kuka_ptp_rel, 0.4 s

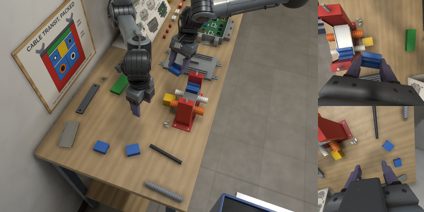R joints 0 5 -1 108 17 -108 -61, 421 -289 181, 0 0 -100, 70 -71 0, 60. L joints 64 2 -107 105 -64 -39 -48, 261 -105 167, 13 -24 -96, -81 -59 4, 50. Torso joints 747. Base. Camera 925 -366 894, -56 15 -81, 27 96 0

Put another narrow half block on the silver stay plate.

R: PTP_REL {A1 -0.05, A2 0.01, A3 0.01, A4 0.04, A5 0.00, A6 -0.01, A7 -0.01}
L: PTP_REL {A1 3.65, A2 4.23, A3 7.36, A4 -6.64, A5 -0.67, A6 7.19, A7 2.68}
L: GRIP(39.7)
